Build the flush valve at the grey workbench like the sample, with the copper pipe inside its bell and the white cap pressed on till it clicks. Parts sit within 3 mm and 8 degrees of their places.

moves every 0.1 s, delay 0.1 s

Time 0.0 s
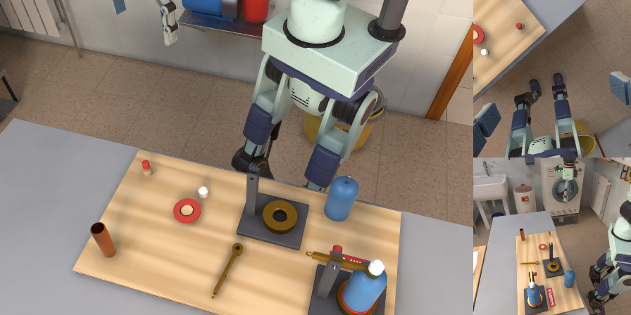C553 R455628428501600500425500566138e534535459

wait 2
R500502499501500500500
R500504498503501500500
R499507497505502501500
R499511496506503501500e494503491
R499514495507504501500e491504489
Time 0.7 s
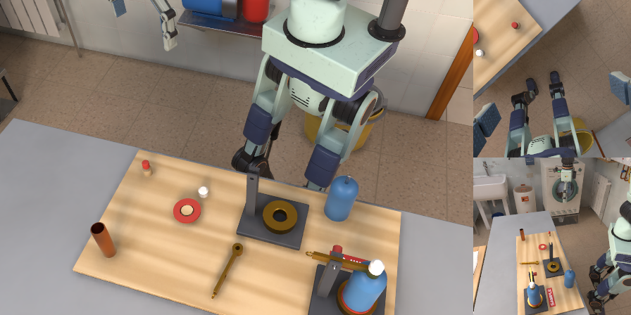C553 R455630427500600506426496567138e533536456

R498516494509504501500e489505486
R499520492510504502500e488506483
R499524490510505502500e486507482
R499526489510505502500e483509482
R499529488509504503500e481510482
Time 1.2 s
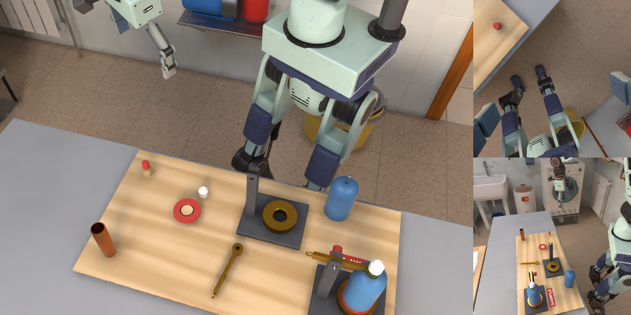C553 R454641423498597523432482571138e527539448

R501533486509504504500e479512483
R502535484508505504500e476513485
R503537481506505504500e474515486
R505537479503504504500e473516489
R508538477501504503500e471517492
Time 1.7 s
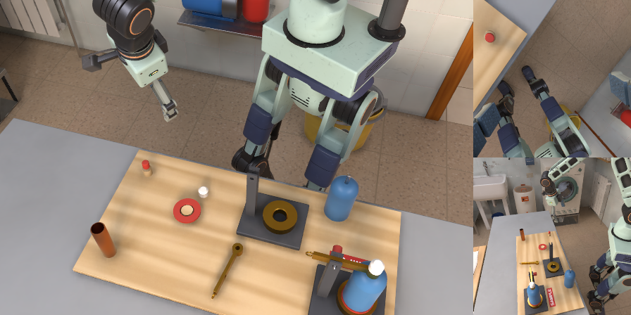C553 R455660415494592538440466573138e514546439

R510537474499505503500e470518495
R512535471497505503500e470519498
R514532469494506502500e471519501
R515528467492507502500e471518504
R515523465490507501500e472518507
